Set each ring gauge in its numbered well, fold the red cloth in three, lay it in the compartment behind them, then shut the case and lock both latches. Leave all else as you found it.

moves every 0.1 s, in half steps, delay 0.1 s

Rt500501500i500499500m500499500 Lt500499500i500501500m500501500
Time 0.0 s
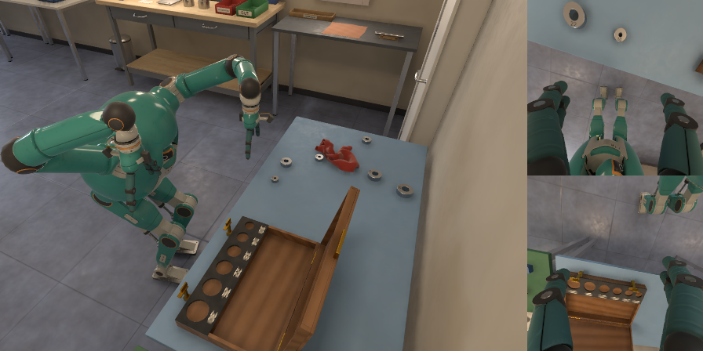C542 R412662418500600500515500599126t500425646i512574647m488574647e342631416 L485689509500600501484501401126t500575645i512426647m488426647e468642580

Rt500509500i500491500m500491500 L497492519500514500500t500491500i500509500m500509500
Rt500512500i500488500m500488500 L493482549500534500500t500488500i500512500m500512500
Rt500511500i500489500m500489500 L491474568500546500500t500489500i500511500m500511500
Rt500508499i500490499m500490499 L491470570500550500500t500491500i500511500m500511500
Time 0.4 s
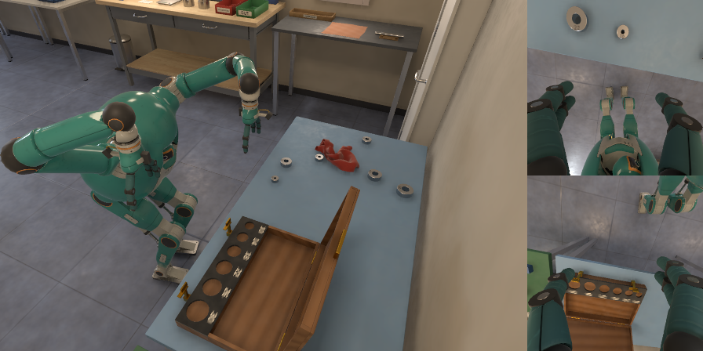C542 R412662418500600500515500599116t500432646i512566647m488566647e342631416 L484687514501600501473501404117t500568646i512434647m488434647e468642585

Rt500507500i500489500m500489500 L489472569500552500500t500493500i500511500m500511500
Rt500506500i500489500m500489500 L489472569500550500500t500494500i500511500m500511500
Rt500506500i500495500m500495500 L491472570500550500500t500494500i500509500m500509500e489496561
Rt500507500i500496500m500496500 L491472570502550501500t500494500i500504500m500504500e479484563
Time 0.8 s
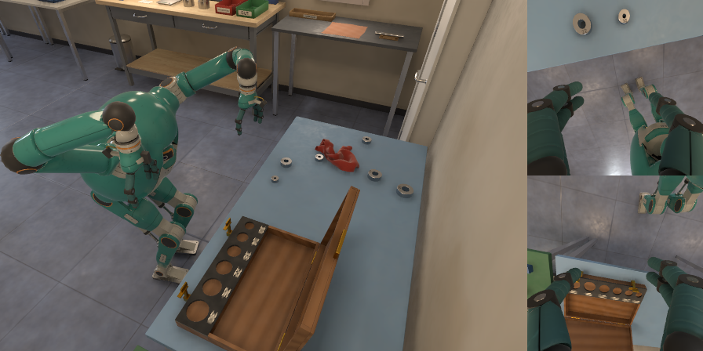C542 R412662418500600500515500599092t500443646i512552647m488552647e342631416 L482680531501600500435501424092t500557646i512448647m488448647e467642600

Rt500507500i500497500m500497500 L489472569502550501500t500493500i500503500m500503500e474482562
Rt500505501i500492500m500492500 L489472569502550501500t500499500i500504500m500504500e477492559
Rt500500499i500498500m500498500 L489472569500552500500t500487500i500514499m500514499e475494558
Rt500501500 L489472569500552500500t500499500i500501500m500501500e470490558
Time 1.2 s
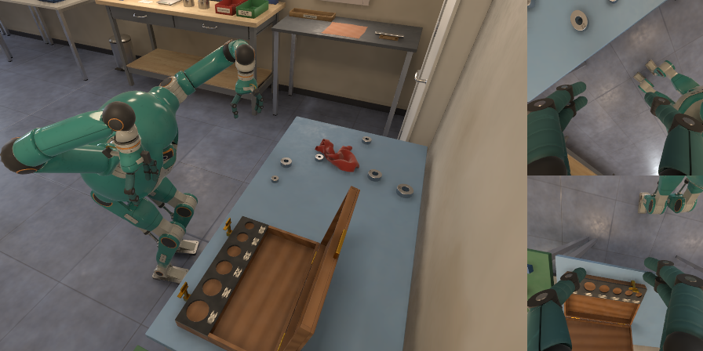C542 R412662418500600500515500599080t500450646i512547647m488547647e342631416 L479674546501600500411500454082t500552646i512453647m488453647e462639613

Rt500512499i500491499m500491499 L492480550502536501500t500487499i500508500m500508500e477494540
Rt500502500i500501500m500501500 L496492523502516501500t500503499i500493500m500493500e490498515
L500498503
hold
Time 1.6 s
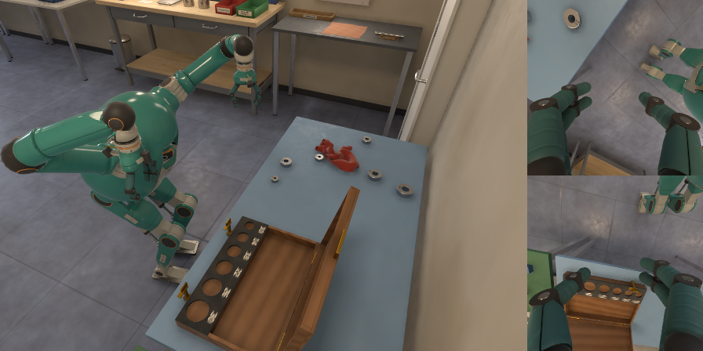C542 R412662418500600500515500599071t500455646i512543647m488543647e342631416 L478670555500600500403500475070t500544646i512457647m488457647e458638622

hold
hold
hold
R505502504501496498500
R509504510507490495500
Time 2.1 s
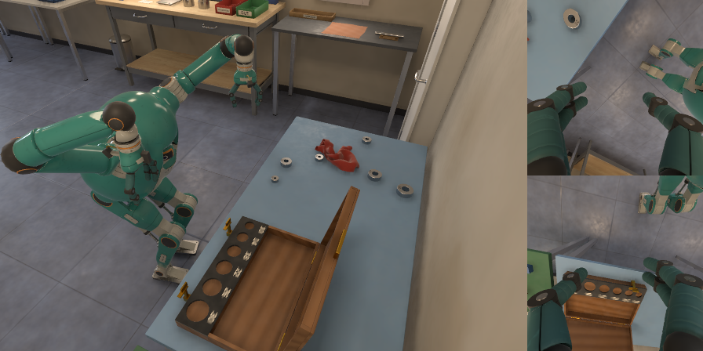C542 R412662418500600500515500599079t500451646i512547647m488547647e342631416 L478670555500600500403500475079t500549645i512452647m488452647e458638622

R517508517511486493500e502504494
R524510525513480490500e505504494
R530510533517474486500e506508489
R535508542523470482500e507512485
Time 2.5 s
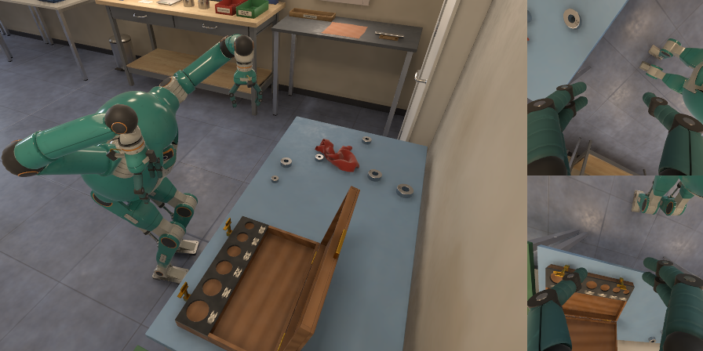C542 R416664423505599509502491600079t500451646i512547647m488547647e343632415 L478670555500600500403500474079t500549645i512452647m488452647e458638621

R540506552525466479500e511514483
R544504560528460476500e513516482
R546498567530458470500e514518480
R548490574534458466500e515520479
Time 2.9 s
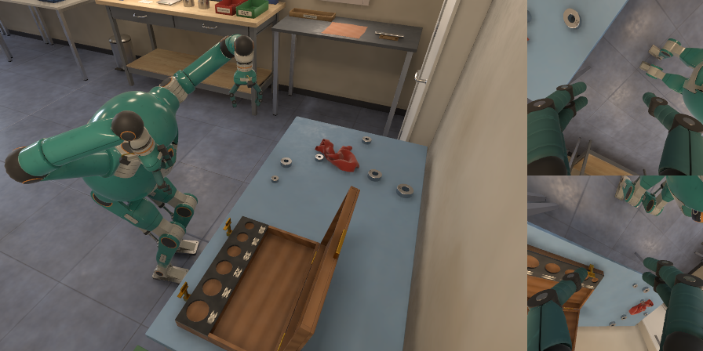C542 R425665435516594531472474593079t500451646i512547647m488547647e346634411 L478670555500600500403500474079t500549645i512452647m488452647e458638622

R548482579538456461500e516522477
R549472585540458455500e522522477
R548462587542460452500e523524475
R545450587542464449500e528524476
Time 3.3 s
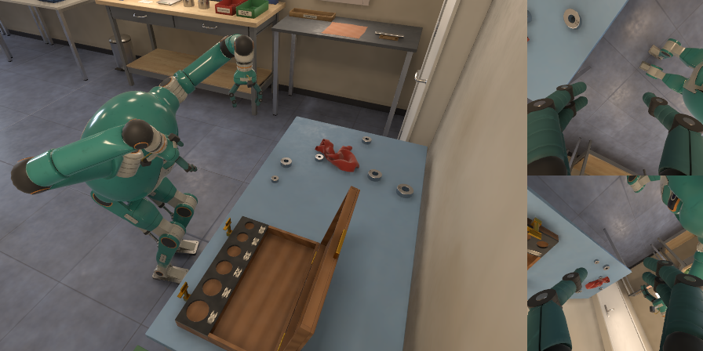C542 R435661452526577558440466573079t500451646i512547647m488547647e350639406 L478670555500600500403500474079t500549645i512452647m488452647e458638622

R543440583545470446500e529524477
R543432577546476445500e532526477
R545426568546484445500e536526478
R545424558546492447500e539524481
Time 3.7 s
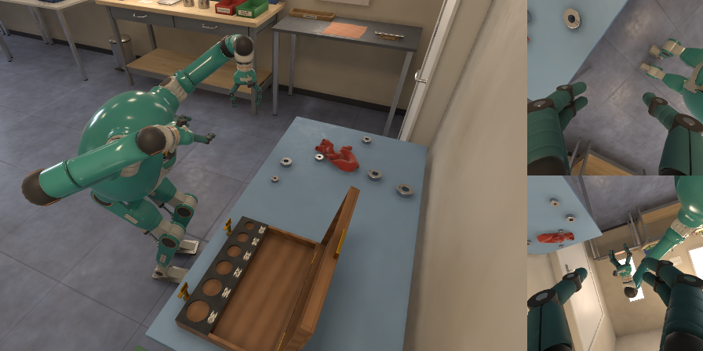C542 R446645473533537587412478543079t500451646i512547647m488547647e357644401 L478670555500600500403500474079t500549645i512452647m488452647e458638622

R547426547544502451500e540522484
R553432536539510457500e544520485
R558444527535518464500
R563460521529524472500
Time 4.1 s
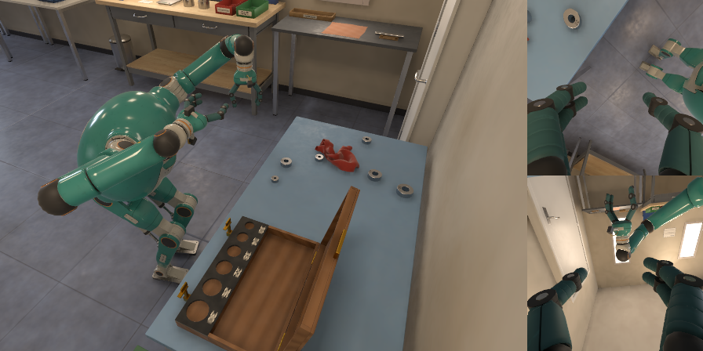C542 R457629482541497591409497541079t500451646i512547647m488547647e367649397 L478670555500600500403500474079t500549645i512452647m488452647e458638621

R566478518519530480500
R567502519510532488500
R566524521500534497500
R565546523491532508500
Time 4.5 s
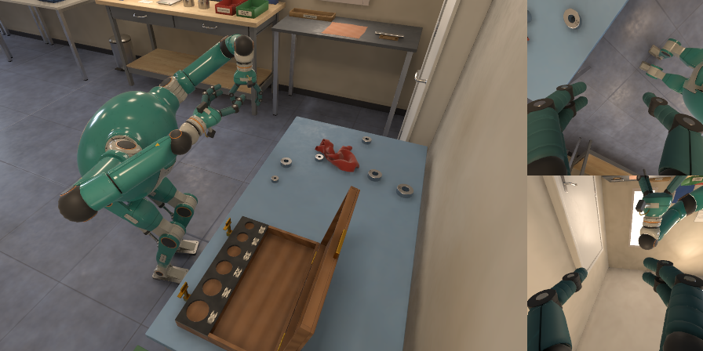C542 R472626487558481579420503560079t500451646i512547647m488547647e379653395 L478670555500600500403500474079t500549645i512452647m488452647e458638621

R562558523485530518500e557500506
R556566520484526531500e558498509
R551576514488524545500e558500512
R543570505496524554500
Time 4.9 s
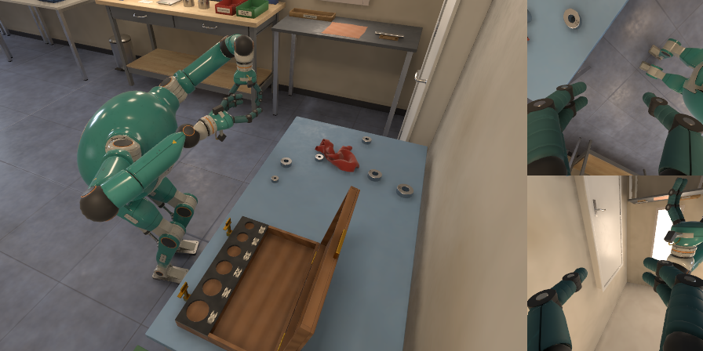C542 R485640491575500566434497575079t500451646i512547647m488547647e391654396 L478670555500600500403500474079t500549645i512452647m488452647e458638621

R535562498501524561500
R523558498504524564500
R507556501504524564500
R493556502502524564500
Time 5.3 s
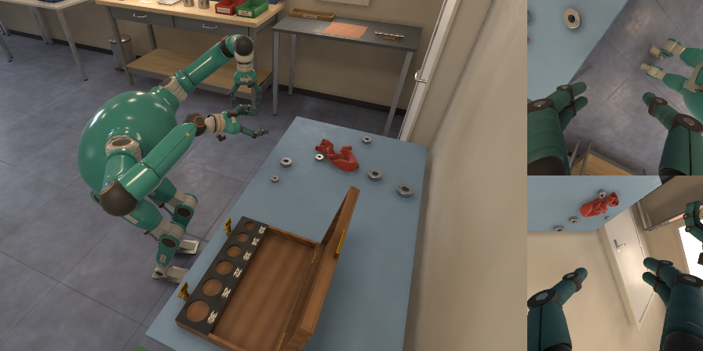C542 R491654491578535552456471585079t500451646i512547647m488547647e403653400 L478670555500600500403500474079t500549645i512452647m488452647e458638621

R479554503498522561500e539478525
R466548506494518557500e535474527
R456540505490514556500
R449534505486512554500
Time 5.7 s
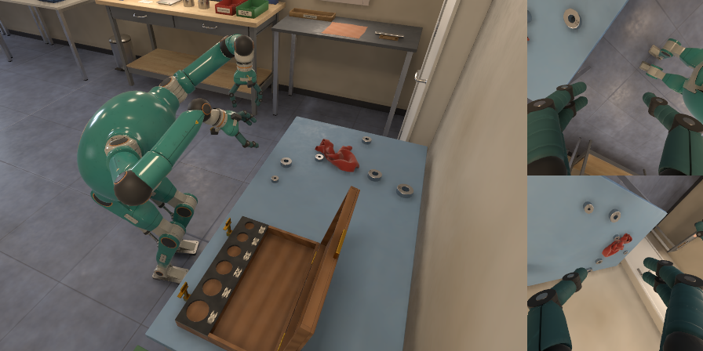C542 R485666491562568540485460591079t500451646i512547647m488547647e411649405 L478670555500600500403500474079t500549645i512452647m488452647e458638621

R445528501485512550500
R442520498484510544500
R442514498482506540500
R444508495481504536500
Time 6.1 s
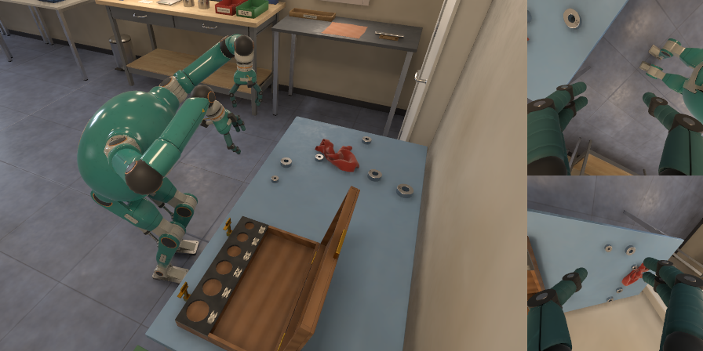C542 R472672490536589526506469595079t500451646i512547647m488547647e418644411 L478670555500600500403500474079t500549645i512452647m488452647e458638621

R448502493480504533500
R451498493483504530500
R454494493484502526500
R461492491485500521500
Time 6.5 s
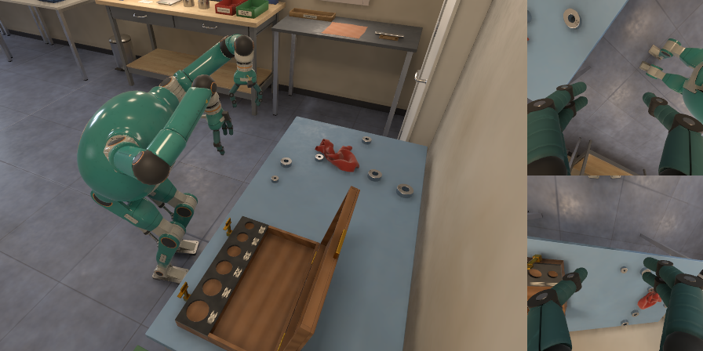C542 R462673489517598514514484598079t500451646i512547647m488547647e422640416 L478670555500600500403500474079t500549645i512452647m488452647e458638622

R468492492486500517500
R474494494488500514500
R480494496491500511500
R485494496494500508500
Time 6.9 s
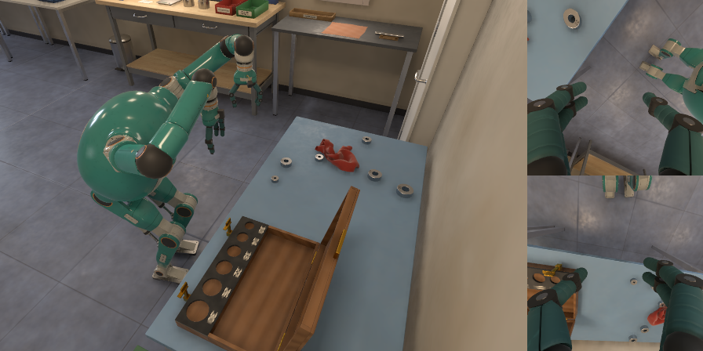C542 R453671487503600503516497599079t500451646i512547647m488547647e424638420 L478670555500600500403500474079t500549645i512452647m488452647e458638622

R493496496496500505500
R497500500497500503500
R500500500
R500500500
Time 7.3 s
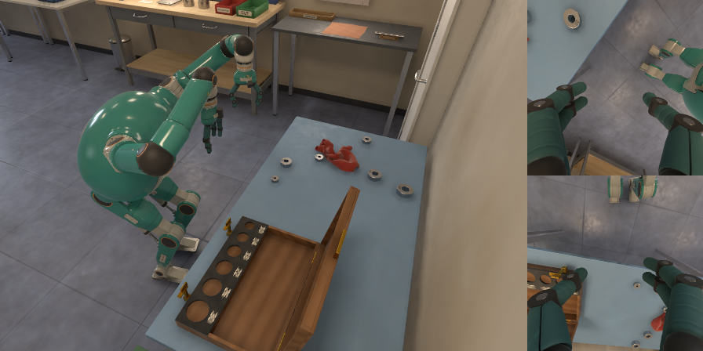C542 R452670486500600500516500599079t500451646i512547647m488547647e425637421 L478670555500600500403500474079t500549645i512452647m488452647e458638622

hold
hold
B504502498
B513507494
B523513488
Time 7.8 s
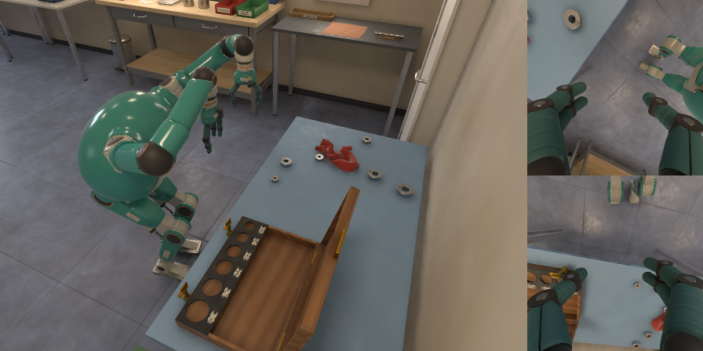C542 R452670486500600500516500599079t500451646i512547647m488547647e425637421 L478670555500600500403500475079t500549645i512452647m488452647e458638622

B532518484
B540523480
B547526476
B552529473
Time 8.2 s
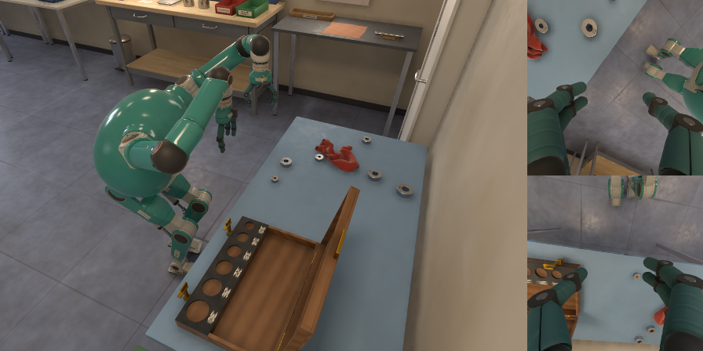C542 R466670487500600500521500598079t500451646i512547647m488547647e434637423 L496670554500600500402500480079t500549645i512452647m488452647e476638622

B556530472
B558531471
B558532471
L500500500 B556531471
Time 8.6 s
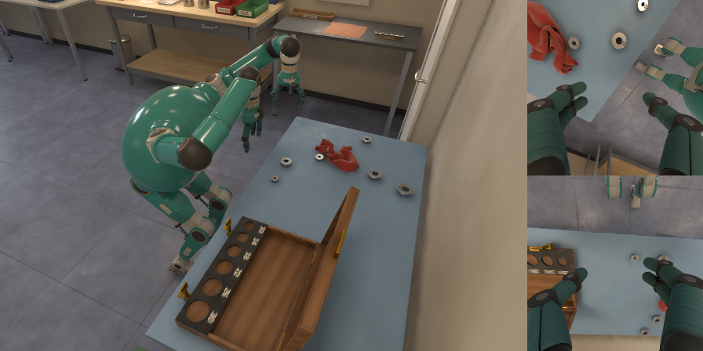C542 R488670487500600500530500595079t500451646i512547647m488547647e450637426 L524670551500600500401500489079t500549645i512452647m488452647e509638621

B553529473
B548526476
B542523479
B534519482
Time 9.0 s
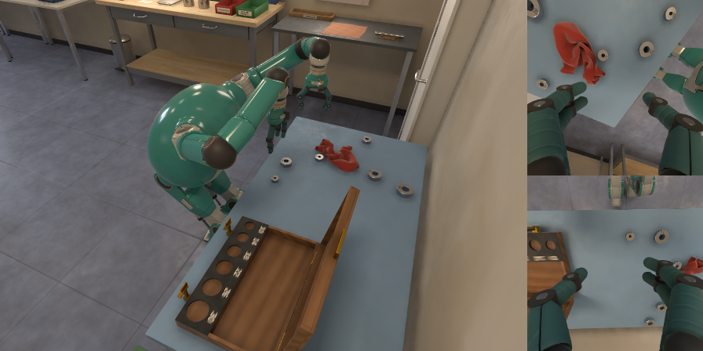C542 R507670486500600500537500593079t500451646i512547647m488547647e466637428 L547670548500600500400500496079t500549645i512452647m488452647e541638617

B526515486
B516510491
B507504497
hold
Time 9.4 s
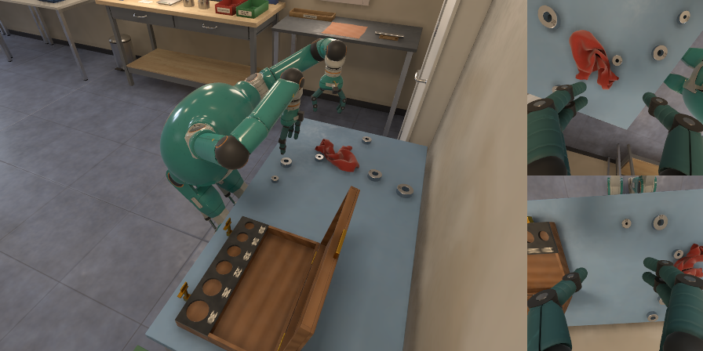C542 R518670484499600500541500591079t500451646i512547647m488547647e475637428 L561670544500600500400500500079t500549645i512452647m488452647e558638614

hold
hold
hold
R505538538500510500500t500497500i500504500m500504500 L509518549
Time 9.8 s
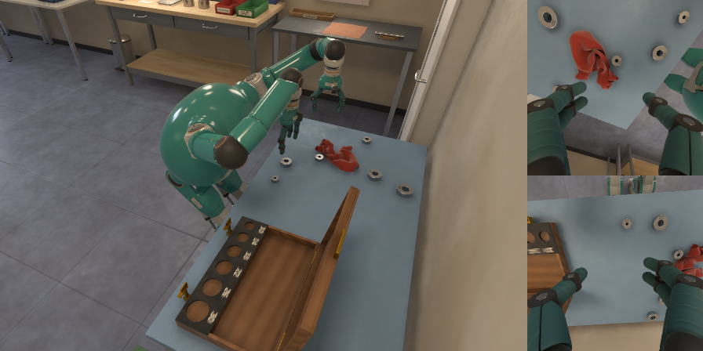C542 R517670484500600500541500591079t500451646i512547647m488547647e475637428 L560670544500600500400500500079t500549645i512452647m488452647e558638614

R507578576500520500500 L514534595
R510592594499522502500t500497500i500503500m500503500 L518542616
R510590591500522500500e564508542 L518540616e459530609
R510590589503522500500e564510548 L516540612e449528606
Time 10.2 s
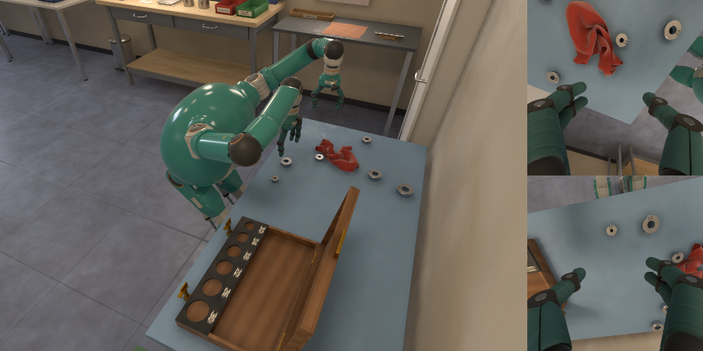C542 R519686500500600499552501585085t500449646i512551647m488551647e484639433 L564677564500600500400500500079t500549645i512452647m488452647e555644630

R508586590503522500500e568514556 L514540611e442530598
R508578590502522501500e567514563 L517540613
R508568585500522500500 L517540613
R507550566501518498500 L519540612501500498500
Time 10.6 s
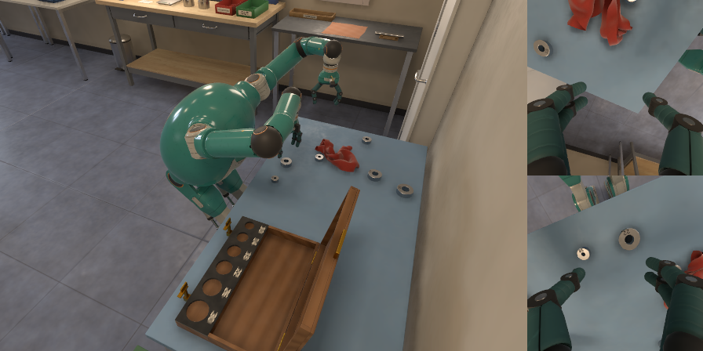C542 R521704519499600499566501575086t500448646i512551647m488551647e499641445 L567686589500600500400500500079t500549645i512452647m488452647e542650652

R504532548501512498500 L515538604
R501520530500508500500 L509522565
R502514520 L503508521
R502506510503502500500
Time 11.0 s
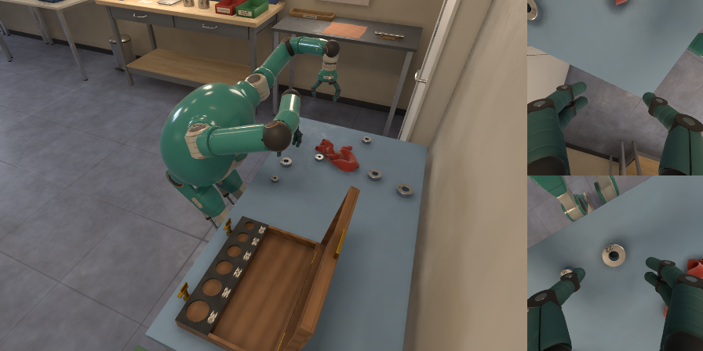C542 R521711528500600499572501569086t500448646i512551647m488551647e506643456 L569693606500600500400500500079t500549645i512452647m488452647e528654664

hold
R500500500500500500500
hold
R498506499t500506500i500497500m500497500
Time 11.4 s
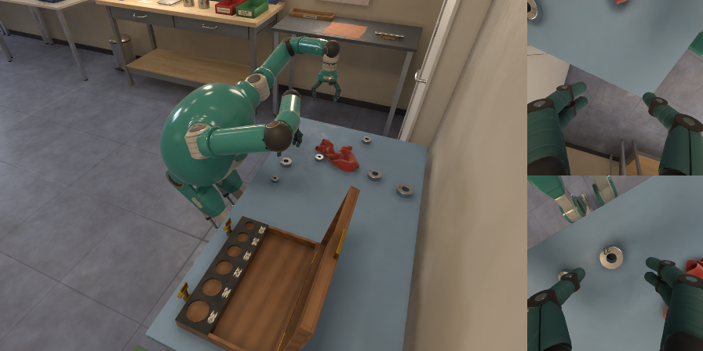C542 R522711529500600500573500569086t500448646i512551647m488551647e507644457 L569693606500600500400500500079t500549645i512452647m488452647e528654664

R495532493t500514500i500489500m500489500
R493560489i500489500
R496562492t500508500i500489500m500489500 L500500500
R498550496t500503500i500488500m500488500e507518501
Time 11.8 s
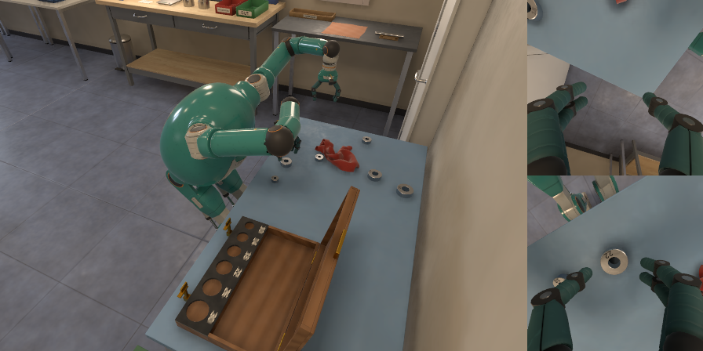C542 R521720528500600500572500569065t500460646i512542647m488542647e508647456 L569693606500600500400500500079t500549645i512452647m488452647e528654664

R498536499t500506500i500488500m500488500e506514502
R500526500t500504500i500497500m500497500e506514502
R500514500t500511498i500494498m500494498
Rt500503500i500496500m500496500
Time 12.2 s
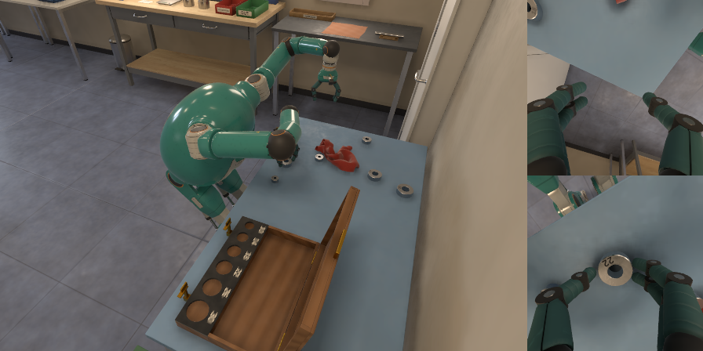C542 R521727528500600500572500569050t500465646i512532647m488532647e510651456 L569693606500600500400500500079t500549645i512452647m488452647e528654664

Rt500505500i500495500m500495500
Rt500507499i500495500m500496500
R500500500t500521494i500486496m500486496
Rt500531487i500477492m500478492
Rt500527490i500479494m500480494
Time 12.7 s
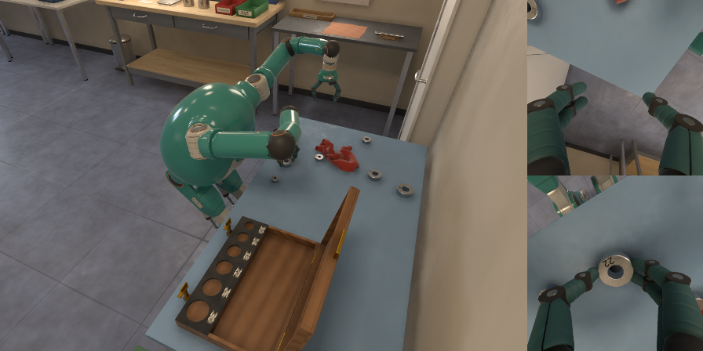C542 R521727528500600500572500569042t500470645i512529646m488528646e510652456 L569693606500600500400500500079t500549645i512452647m488452647e528654664

Rt500526491
Rt500523492i500481494m500482495
Rt500522493i500482495m500483496
R500490500t500521494m500484496
R496444492t500520494i500483496
R493396481500502500500m500485496
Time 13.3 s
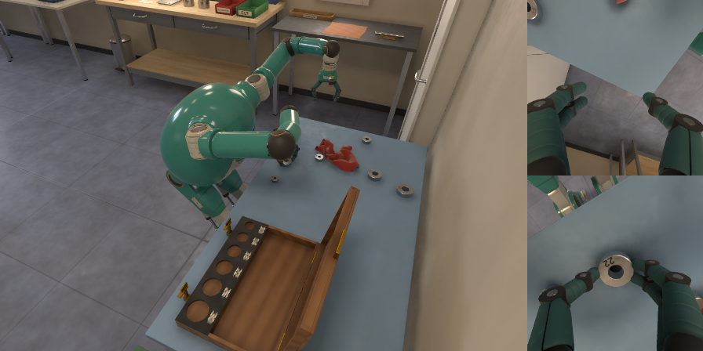C542 R520726527499600500572500569041t500470645i512529646m488528646e510651456 L569693606500600500400500500079t500549645i512452647m488452647e528654664

R483382457500504500500t500520494i500484496e445438457
R473398433500508500500e432452438
R463436407500510500500t500519495m500486497e419476417
R456472388500512500500i500485496e405498405
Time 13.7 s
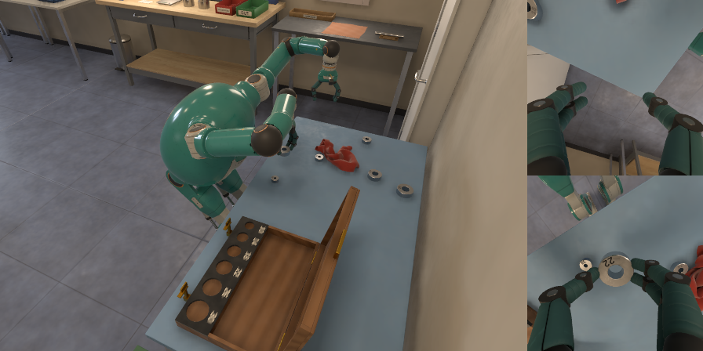C542 R517705519500600500575500566041t500470645i512529646m488528646e499640446 L569693606500600500400500500079t500549645i512452647m488452647e528654664

R452492377499514502500t500518495e392514402
R452498377499514502500e380520410
R451500378499512502500e368524421
R451500378497512500500t500517496i500486497m500487497e359528435
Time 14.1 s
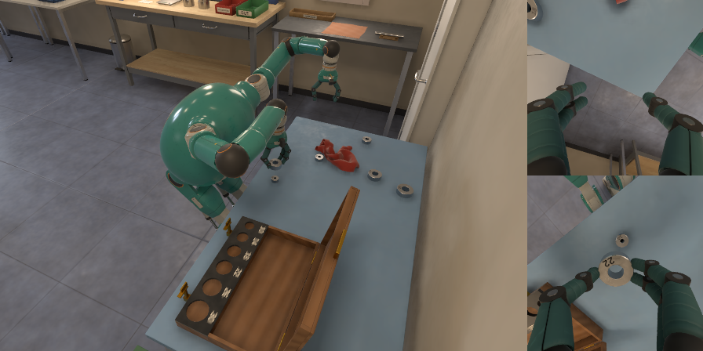C542 R506701490500600501582499558041t500470645i512529646m488528647e475642425 L569693606500600500400500500079t500549645i512452647m488452647e528654664

R452500377497514500500m500488497e354528454
R452500377499514502500t500516496
R452498377499512502500i500487497
R453498375497512500500t500515496m500489497
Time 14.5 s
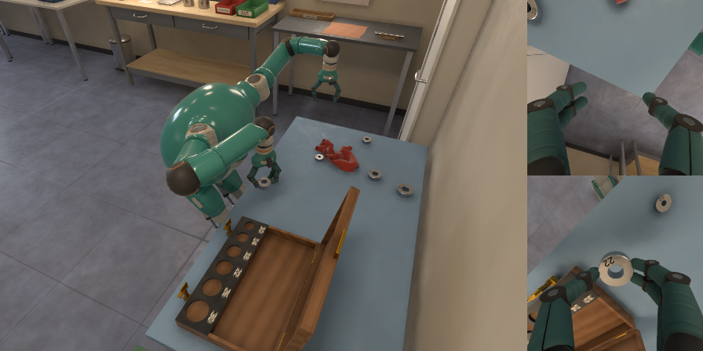C542 R495701464500600501587500550041t500470646i512529647m488528647e443649414 L569693606500600500400500500079t500549645i512452647m488452647e528654664

R453498375497514500500t500514496i500488497
R452500377497514500500m500490497
R450498375497512500500
R450498375497512500500i500489497e427518525
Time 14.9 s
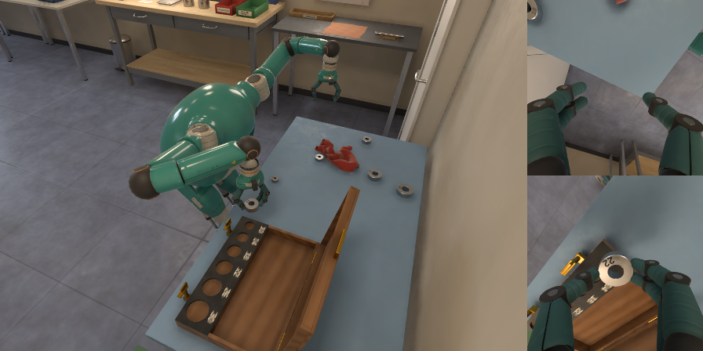C542 R484701437500600501591500541042t500470646i512529647m488528646e416655417 L569693606500600500400500500079t500549645i512452647m488452647e528654664

R453500375497514500500i500488497m500490498e446518521
R453502375497514500500t500515496m500489498
R452506382499512502500
R458508395499510502500
